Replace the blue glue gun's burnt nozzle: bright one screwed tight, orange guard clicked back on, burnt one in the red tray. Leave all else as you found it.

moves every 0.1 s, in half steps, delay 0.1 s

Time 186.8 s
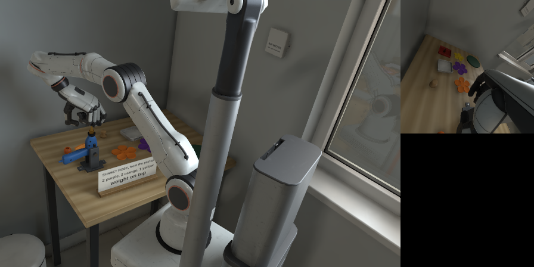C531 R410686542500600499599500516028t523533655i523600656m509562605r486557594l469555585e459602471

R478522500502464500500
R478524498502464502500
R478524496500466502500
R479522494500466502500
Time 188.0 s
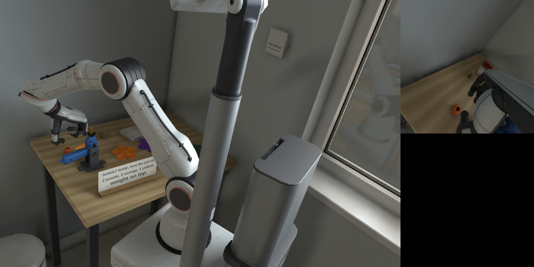C531 R394704539501600499554500584028t523533655i523600656m509562605r486557594l469555585e460594462

R500520498500490502500
R502512500
hold
hold
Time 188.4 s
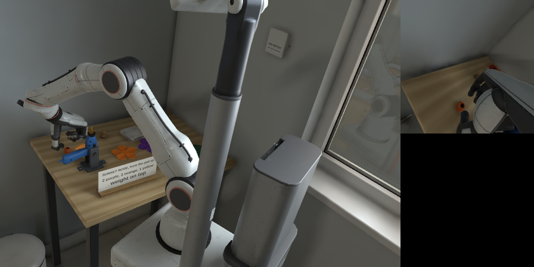C531 R393709539500600499546500589028t523533655i523600656m509562605r486557594l469555585e460594461

hold
R502512498t501505500i501497500
R502524500t501507500i501495500
R502530500i501495500
R500526500i500495500
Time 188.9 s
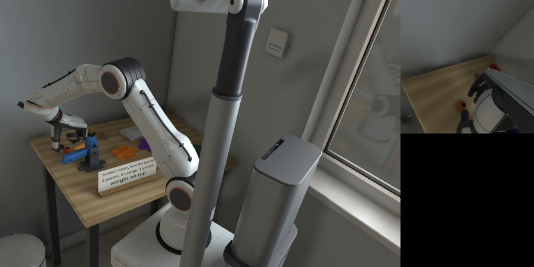C531 R393712538500600499546500589022t524536655i524598656m509562605r486557594l469555585e459595462

R500526498t500502500i500495500
R502524498i500495500
R502512500502500502500t500502500i500495500
Rt500503500i500495500
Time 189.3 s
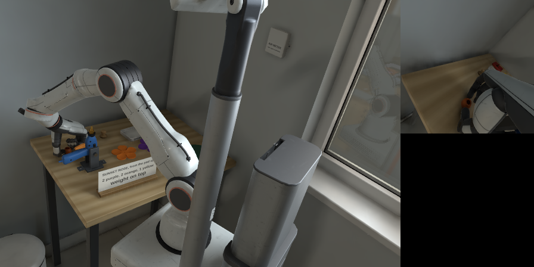C531 R393717538500600499546500589016t524540655i524592656m509562605r486557594l469555585e457598463

R502500500500500500500t500503500i500495500
Rt500499500i500499500
Rt500501499i500498499m500500499r500500499l501501499
Rt501504498i501496498m500499495r500500496l501501496
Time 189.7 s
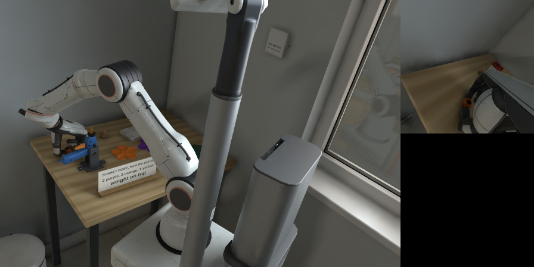C531 R393718539500600500546500589012t524542655i525588657m509562605r486557594l469555585e457598463

Rt501505498i501495498
Rm500500495r500500496l501501496
Rt501506498i501495498m500500495r500500496l501501496
Rr500500496
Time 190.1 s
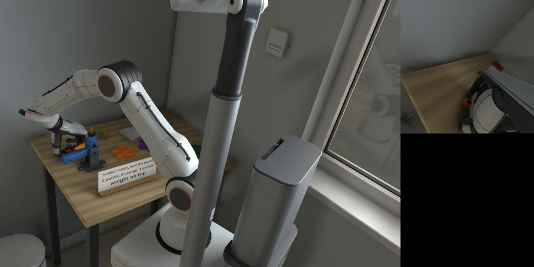C531 R393718539500600500546500589011t524542654i525587656m509561600r486557590l470556580e457598463

R500496498m500500496r500501496l500501497
R500488498m500500496r500501496l500501497
R502474500
R506452499500498500500m500501496r499501496l500501497
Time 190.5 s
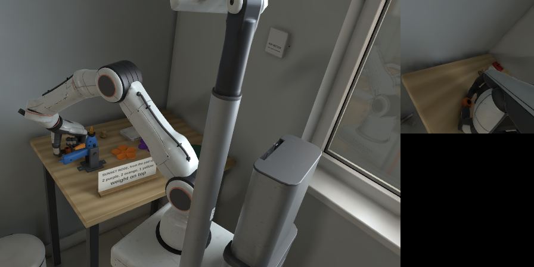C531 R393718538500600500546500589011t524543654i525587656m509561595r486558585l470557577e457597463

R511430496500494500500
R520414489500492500500
R531408483500490500500m500502498r500502498l500501499
R541408477500490500500
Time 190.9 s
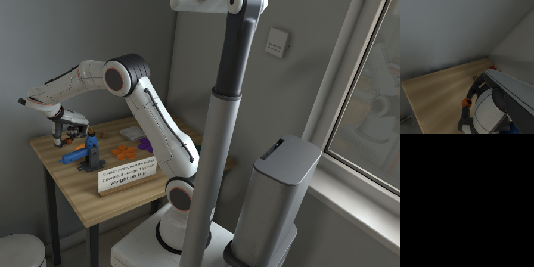C531 R394706538500600500543500590011t524543654i525587656m509562591r486558581l469559573e464589459

R547412474498490500500
R554416471498490500500
R558422469498490498500
R561426466500490498500
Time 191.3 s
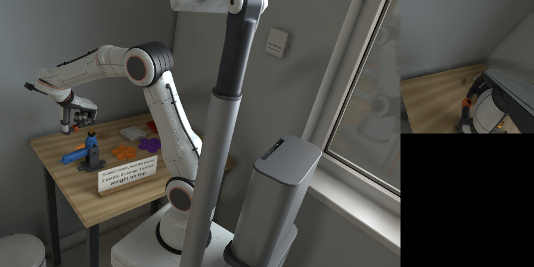C531 R405684532499600500535500594012t524543654i525587656m509564589r486560580l469560572e480577451

R563430464500490498500
R565446463498490498500
R561470466498492498500
R538498480498494500500
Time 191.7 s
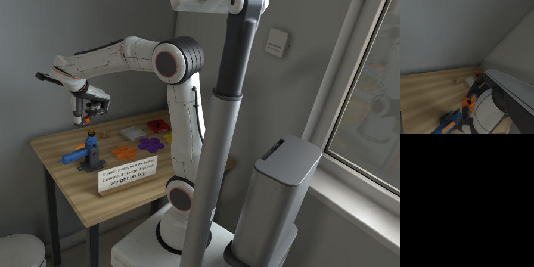C531 R418670524499600501527500596012t524543654i525587656m509564589r486560580l469560572e497569440

R514518492
R502518498498500498500
R500506500
hold
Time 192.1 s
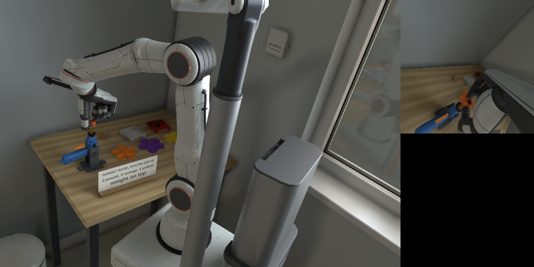C531 R423671521499600500524500597012t524543654i525587656m509564589r486560580l469560572e502567438

hold
R500514500
R500528500
R500532500
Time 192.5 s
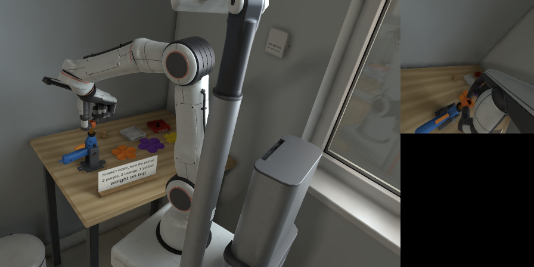C531 R423673521500600500525500597012t524543654i525587656m509564589r486560580l469560572e501568438

R500524498
R502520498
R502516500
R502510500
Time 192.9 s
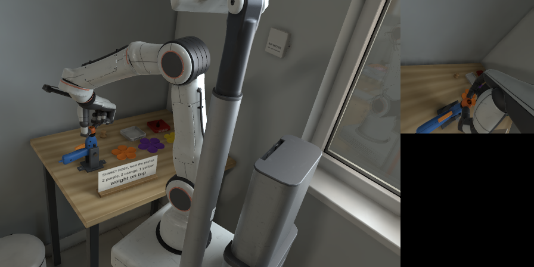C531 R423679521500600500524500597012t524543654i525587656m509564589r486560580l469560572e499568440

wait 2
Rt500503500i500497500
Rt499500500i500499500
Rt500499500i500501500
Rt500498500i500502500
Rt500498500i500502500
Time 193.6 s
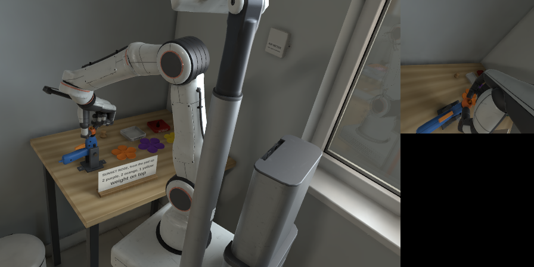C531 R423680521499600500524500597013t524542654i525588656m509564589r486560580l469560572e498568440

Rt500497500i500503500
Rt500496500i500504500
Rt500498500i499504500m500499505r500498503l500499502
Ri499503500m500499508r500498509l501497507
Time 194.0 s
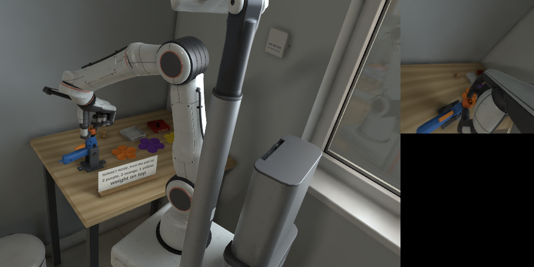C531 R423680521500600500524500597018t524538654i525592656m509564589r486560580l469560572e498568440

Rt500500501m500499508r500498508l501498505
R502492500m500500508l501498507
R502482498i500501501m500499507r500500503l501499506
R502476498m500499506r500500503l501498504
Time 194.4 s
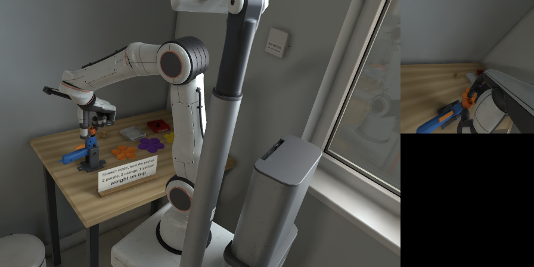C531 R423680521500600500524500597020t524537654i524594656m509563599r486558588l469557579e498568440

R502474500m500499504r500500503l500500502
R500480500r500500503l500500501
R500488500r500500503
Rl501500501
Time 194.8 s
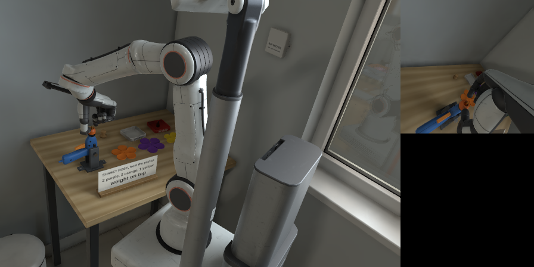C531 R423675521500600500524500597020t524537655i524595657m509562605r486557592l469556584e500568439

hold
hold
Rt500506500i500494500
Rt501511500i501489500
Rt500503499i500497499
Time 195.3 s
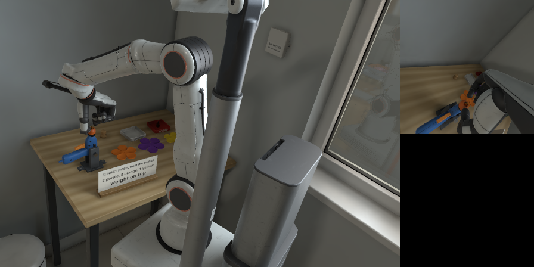C531 R423675521500600500524500597015t524540655i524592657m509562605r486557594l470556585e500568439

Rt501511495i502490494m500500497r500500497l500500497
Rt500499500i501496500m499500500r500499500l500499500
Rt500500502i500497502r500500501l500500501
Rt500499503
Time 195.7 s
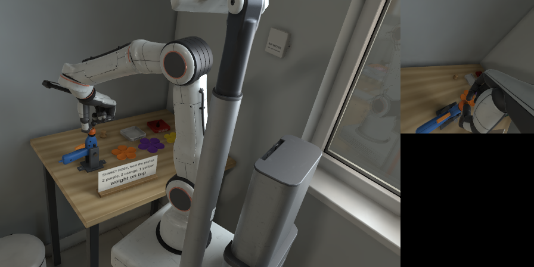C531 R423675521500600500524500597003t525548653i526583655m509561604r486557593l470555584e500568439

Rt500501500i500499500
Rt501512495i502488494m500500498r500500497l501501497
Rt500502500i500499500m500500501r499500500l501500500
R502502500r500500501
R502506500i499506503
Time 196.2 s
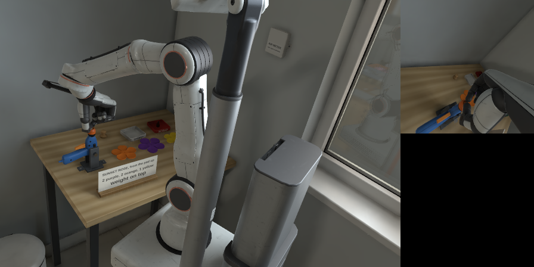C531 R423675521500600500524500597000t525553652i527578654m509561604r486557592l470556583e500568439

R502510498
R502516498i499503501
R502522498
R504528499i499503502
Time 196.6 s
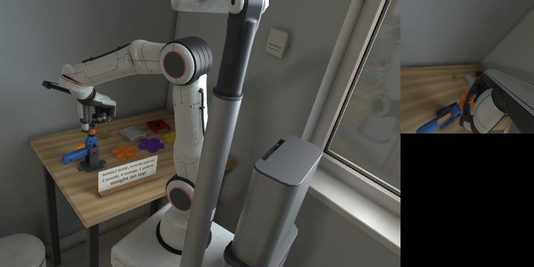C531 R422675521499600500524500597000t525551653i526582655m509561606r486557594l470555585e500568439

R504532499i499503503
R504540499t500500502i499501502m500500499r500500499l500500499
R504542499t501505500i500497500m500500496r500500496l500500497
Rt502510498i501492498m500499495l501500496
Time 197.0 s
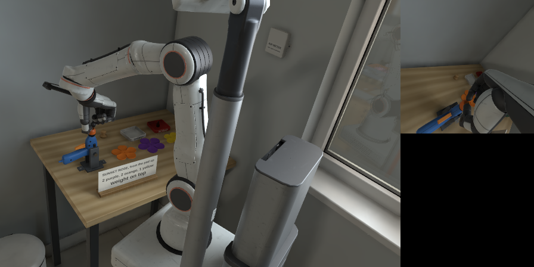C531 R422676521498600501524499597000t524550651i526582653m509562606r486557594l470555585e500568439

R504534499t503516496i502486496m500500495r500500496l501501496
R504524499t504519495i503485495m500500495r500500496l501501496
R504514499t503517495i502488496m500500495r499500496l501501496
R504508499t502513496i501491497m500500496r499500496l500501497
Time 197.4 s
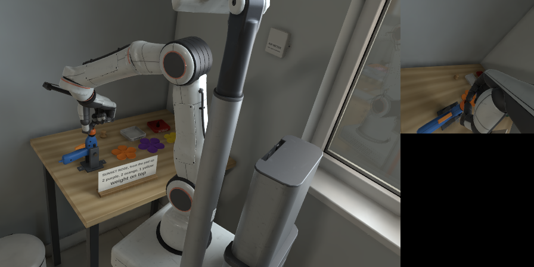C531 R422676521498600501524500597000t524554650i527578652m509561599r486557589l470556580e500568439

R504506501t502508498i500494499m500500496r500501496l500501497
Rt502504499i500498500m500500496r500501496l500501497
Rt502501500i500501501m500500496r500501496l500501497
Rt501499501i499502502m500501496r500501496l500501497
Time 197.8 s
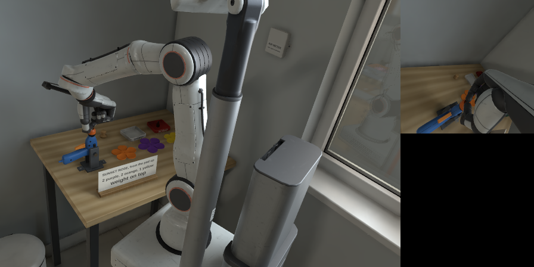C531 R422676521499600500524500597000t524554652i527578653m509561594r486558584l470558576e500568439

Ri499503502m500502498r499502498l500501498
Ri500502501m500501500r500501500l500501500
Rt499500500i501500500m500499502r500499502l500499502
Rt500499500i500501500
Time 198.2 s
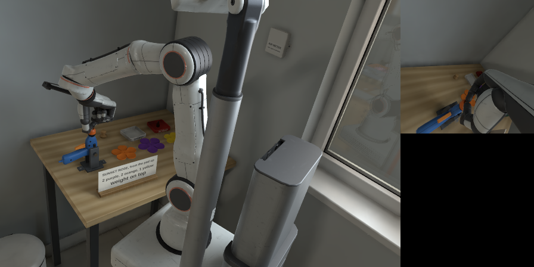C531 R422676521499600500524500597000t525554652i527578653m509563591r486559581l469559573e500568439

Rt499498500i499502500
R502506500t499497501i499503501
Rt499496501i499504501
Rt499487504i498513503m500500503r500499503l501500502
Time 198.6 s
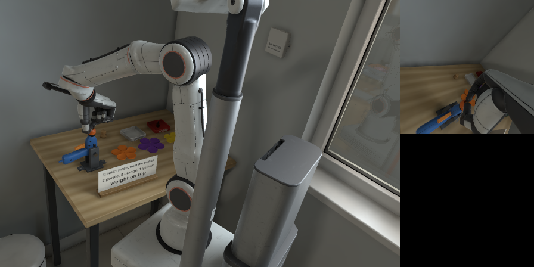C531 R422676521499600500525500597000t525553651i527579652m509561592r486558582l469558575e500568439

Rt499482506i497518504r500500505l500500504
Rt500481505i497519504m500500509r500499505l500499505
Rt500483505i499506502m500500509l500500504
Rt500498499i500498500m500501509r500500503
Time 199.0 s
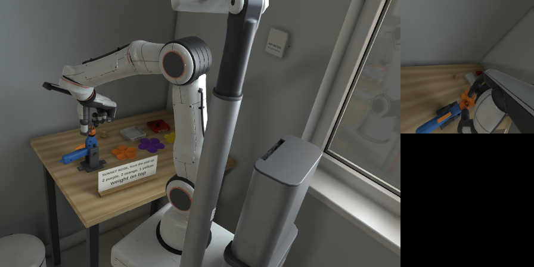C531 R423676521500600500525500597020t524538656i524597656m509561596r486557587l469557579e500568439

Rt500505499r500500503l501500502
Rr500500503l501500502
Ri500499500m500500501r500500503
R502504500t500502499r500500503l500499502
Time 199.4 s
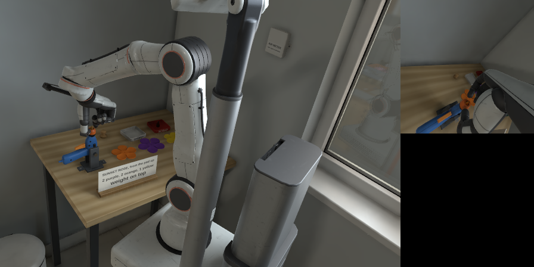C531 R423677521500600500524500597020t524538655i524595656m509562605r486557591l469557582e499568439

R502512500
R502516500
R502514498l501499501
R502508498
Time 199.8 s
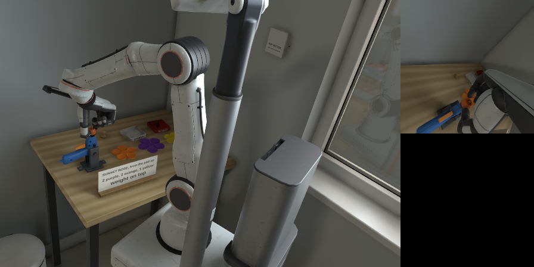C531 R423679521500600500524500597018t524539654i524595656m509562605r486557593l469556584e498568440

hold
R502500500
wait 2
Rt501504500i501495500
hold
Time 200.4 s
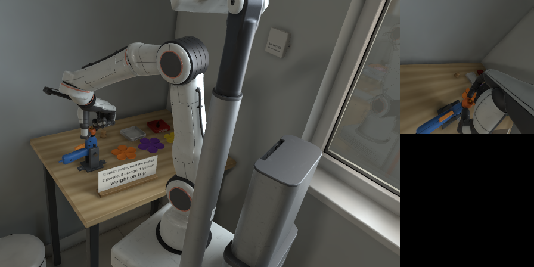C531 R423680521500600500524500597018t524539654i524595656m509562605r486557594l470555584e498568440

Ri501495500
Rt500498500i500495500
Rt500497500i500495500
Rt500499500i500499500
Rt500503499i500498498m500500497r499501498l500500498
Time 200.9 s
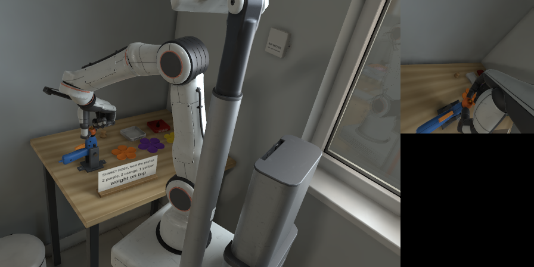C531 R423680521500600500524500597014t524540654i525588657m509562605r486557594l470555584e498568440

Rt500503499m500499495r500500496l500500496
Rt500504499i500496498r500500496
Rm500500495r500500496l501501496
Rm500500496r500500496l501501496
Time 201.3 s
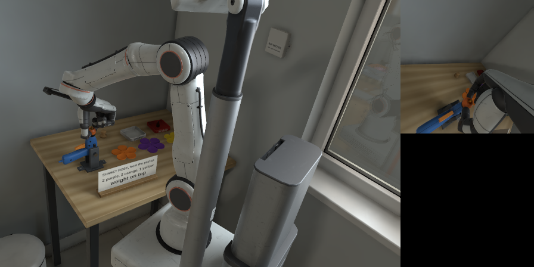C531 R423680521500600500525500597011t524542654i525588656m509561601r486557590l470556581e498568440

Rm500500496r500501496
R500496498i500497499m500501497l500501498
R500492498m500501497r499502498l500501498
R502488500
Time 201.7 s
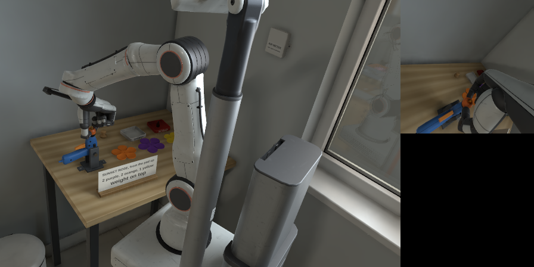C531 R423680521500600500525500597012t524542654i525588656m509562596r486557585l470557577e498568440

R502486500
R502488500
R500492498
Rt501503500i501496499r500501499
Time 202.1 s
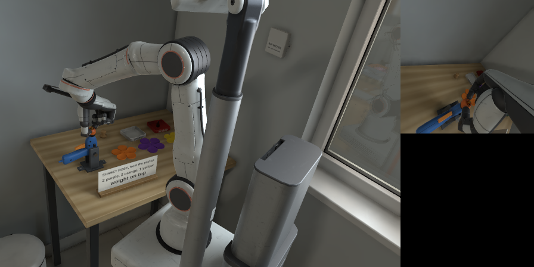C531 R423678521500600500524500597011t524543654i525587656m509562594r486558584l469558576e499568439

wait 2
Rt500501499i500498499
R502500500t500500499i500500499r500499500
Rt500499500i500501500
Rt500498500i500502500
Rt500497500i500503500
Rt499496500i499503500
Rt499491501i499509500m500500504r500499503l500499502
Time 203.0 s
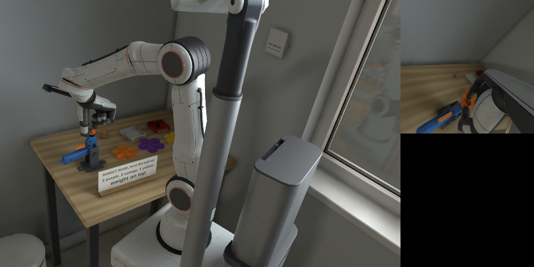C531 R423678521500600500524500597012t524542654i525589656m509562594r486558584l469558576e499568439

Rt499491502i498511500m500499507r500499506l500498506
Rt500494501m500500508r500499506
Rm500500506r500500506l501499505
Rt500499499m500500504r500500503
